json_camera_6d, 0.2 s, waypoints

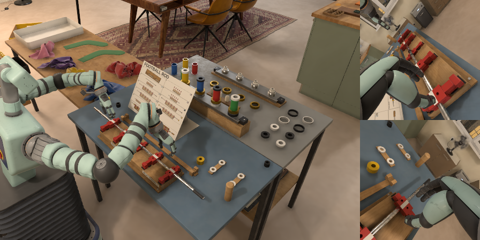R -59 130 1299, -8 70 71, 81 46 -37, 42, tips 12 12 104, 18 67 105, 3 67 105. L -378 -28 1566, 1 76 65, -69 -47 55, 43, tips 13 -12 104, 18 -67 105, 3 -67 105. Base. Camera 1089, 0 -77 -64
{"right": {"position": [-0.059, 0.130, 1.299], "rotation": [0.583, -0.542, 0.606, 0.809, 0.461, -0.366], "gripper": 0.042, "thumb": [0.012, 0.012, 0.104], "index": [0.018, 0.067, 0.105], "middle": [0.003, 0.067, 0.105]}, "left": {"position": [-0.378, -0.028, 1.566], "rotation": [-0.723, 0.449, -0.524, -0.690, -0.465, 0.554], "gripper": 0.043, "thumb": [0.013, -0.012, 0.104], "index": [0.018, -0.067, 0.105], "middle": [0.003, -0.067, 0.105]}, "base": [0.000, 0.000, 0.000]}

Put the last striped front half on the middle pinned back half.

{"right": {"position": [-0.082, 0.027, 1.309], "rotation": [0.266, -0.730, 0.629, 0.920, 0.388, 0.061], "gripper": 0.043, "thumb": [0.013, 0.012, 0.104], "index": [0.018, 0.067, 0.105], "middle": [0.003, 0.067, 0.105]}, "left": {"position": [-0.379, -0.028, 1.566], "rotation": [-0.723, 0.437, -0.535, -0.691, -0.461, 0.557], "gripper": 0.043, "thumb": [0.013, -0.011, 0.104], "index": [0.018, -0.066, 0.105], "middle": [0.003, -0.066, 0.105]}, "base": [0.000, 0.001, 0.000]}
